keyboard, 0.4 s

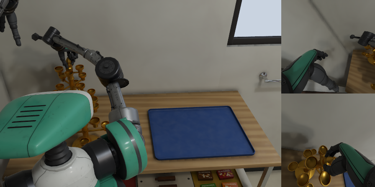R -352 669 1178, 1 100 0, 33 -1 94, 21, tips 14 31 124, 24 67 125, 6 67 125, -10 40 59, -22 40 53. L -442 381 861, -9 99 7, 75 12 -65, 96, tips 15 12 123, 21 -106 124, 4 -106 125, -13 -107 122, -28 -104 102. Base. Camera 967, 1 58 81, 100 -1 0

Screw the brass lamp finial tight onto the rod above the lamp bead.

R> d1 w1 q43 z7 thumb 0 -5 0 index 0 4 0 middle 0 4 0
